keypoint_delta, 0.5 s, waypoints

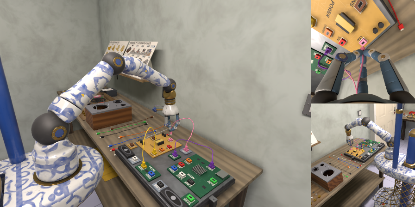R 101 462 901, 9 99 -6, 67 -2 74, 1, tips 0 -9 147, 8 4 147, -6 4 146. Base. Camera 588, 1 33 95, 100 -2 0

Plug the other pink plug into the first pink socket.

R473526532536486457530487451t500501499i488494493m501499499
